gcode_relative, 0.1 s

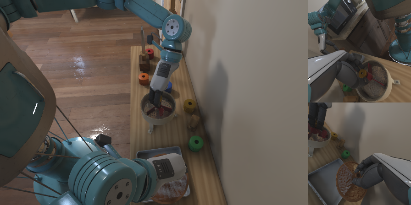R 575 -102 153, -1 0 -100, 90 43 -1, 13, tips 15 32 124, 24 60 125, 6 60 124. L 536 152 136, 0 1 -100, 25 97 1, 30, tips 16 -24 124, 24 -70 125, 6 -69 125. Base. Camera 562 -191 586, -7 58 -81, 99 11 -1

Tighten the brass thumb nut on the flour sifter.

T1 G91 G1 X0.0 Y0.0 Z0.0 A0.0 B0.0 C0.0 S0.0
T2 G91 G1 X0.2 Y-0.5 Z0.1 A0.2 B0.1 C10.6 S32.5
